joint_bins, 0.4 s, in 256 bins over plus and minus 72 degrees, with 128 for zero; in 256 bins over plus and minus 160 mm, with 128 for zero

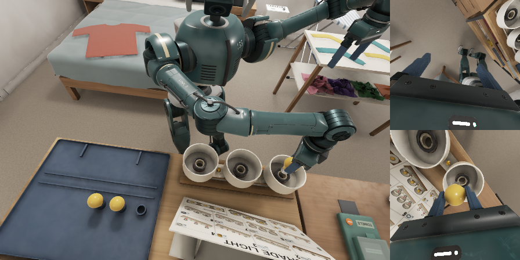R joints 94 -3 -82 54 -92 100 -149, 536 40 202, 0 -2 -100, -45 90 -2, 47. L joints 149 62 -112 101 -57 115 -139, 351 332 401, 0 0 -100, 0 -100 0, 110. Torso joints 433. Base. Camera 609 -397 736, -50 31 -81, 45 89 7

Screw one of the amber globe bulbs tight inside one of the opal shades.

129 112 127 103 127 126 117 98 128 128 128 128 128 128 128 255 128 128 128 128
